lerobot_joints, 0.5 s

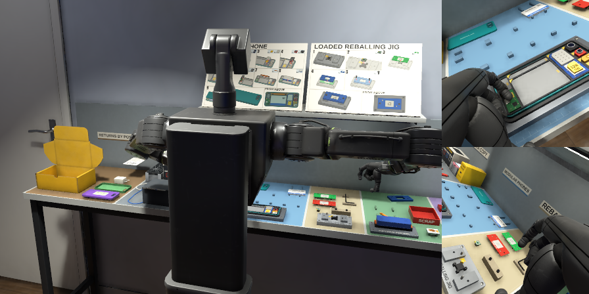R joints 70 107 -90 109 148 -38 -66, 383 -421 172, 14 30 -94, 81 51 29, 39, tips 13 4 96, 13 75 97, 5 37 62, -8 34 56, -18 33 50. L joints 67 41 -108 129 17 -63 114, 373 27 31, -11 -37 -92, -99 5 10, 39, tips 13 -4 96, 13 -74 96, 5 -37 62, -8 -33 55, -18 -33 50. Torso joints 770. Base. Camera -1007 -287 667, 93 26 -26, 27 -96 0
{"right_j1.pos": 69.8, "right_j2.pos": 107.0, "right_j3.pos": -90.4, "right_j4.pos": 108.7, "right_j5.pos": 147.9, "right_j6.pos": -38.3, "right_j7.pos": -66.2, "right_grip.pos": 48, "right_thumb_x.pos": 12.7, "right_thumb_y.pos": 4.1, "right_thumb_z.pos": 96.3, "right_index_x.pos": 12.6, "right_index_y.pos": 74.8, "right_index_z.pos": 97.3, "right_middle_x.pos": 5.4, "right_middle_y.pos": 36.5, "right_middle_z.pos": 61.9, "right_ring_x.pos": -8.2, "right_ring_y.pos": 33.7, "right_ring_z.pos": 55.5, "right_little_x.pos": -17.7, "right_little_y.pos": 33.2, "right_little_z.pos": 50.2, "left_j1.pos": 66.8, "left_j2.pos": 40.8, "left_j3.pos": -108.5, "left_j4.pos": 128.6, "left_j5.pos": 17.0, "left_j6.pos": -62.9, "left_j7.pos": 114.1, "left_grip.pos": 49, "left_thumb_x.pos": 12.7, "left_thumb_y.pos": -3.7, "left_thumb_z.pos": 96.4, "left_index_x.pos": 13.2, "left_index_y.pos": -74.1, "left_index_z.pos": 95.8, "left_middle_x.pos": 5.3, "left_middle_y.pos": -36.8, "left_middle_z.pos": 62.2, "left_ring_x.pos": -8.0, "left_ring_y.pos": -33.5, "left_ring_z.pos": 55.3, "left_little_x.pos": -17.6, "left_little_y.pos": -32.8, "left_little_z.pos": 50.1, "t1.pos": 770.3, "forward.pos": 0.0, "left.pos": 0.0, "turn_left.pos": 0.0}

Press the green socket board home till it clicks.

{"right_j1.pos": 69.8, "right_j2.pos": 106.7, "right_j3.pos": -90.3, "right_j4.pos": 108.5, "right_j5.pos": 147.7, "right_j6.pos": -38.4, "right_j7.pos": -65.9, "right_grip.pos": 49, "right_thumb_x.pos": 12.8, "right_thumb_y.pos": 3.6, "right_thumb_z.pos": 96.4, "right_index_x.pos": 12.5, "right_index_y.pos": 75.5, "right_index_z.pos": 97.1, "right_middle_x.pos": 5.5, "right_middle_y.pos": 36.5, "right_middle_z.pos": 62.0, "right_ring_x.pos": -8.3, "right_ring_y.pos": 33.7, "right_ring_z.pos": 54.8, "right_little_x.pos": -17.6, "right_little_y.pos": 33.2, "right_little_z.pos": 50.3, "left_j1.pos": 65.7, "left_j2.pos": 40.2, "left_j3.pos": -108.7, "left_j4.pos": 126.9, "left_j5.pos": 16.8, "left_j6.pos": -61.9, "left_j7.pos": 114.0, "left_grip.pos": 49, "left_thumb_x.pos": 12.3, "left_thumb_y.pos": -4.5, "left_thumb_z.pos": 95.8, "left_index_x.pos": 12.5, "left_index_y.pos": -74.7, "left_index_z.pos": 98.0, "left_middle_x.pos": 5.3, "left_middle_y.pos": -36.8, "left_middle_z.pos": 62.0, "left_ring_x.pos": -8.0, "left_ring_y.pos": -33.4, "left_ring_z.pos": 55.2, "left_little_x.pos": -17.5, "left_little_y.pos": -32.8, "left_little_z.pos": 50.2, "t1.pos": 769.5, "forward.pos": 0.0, "left.pos": 0.2, "turn_left.pos": 0.0}
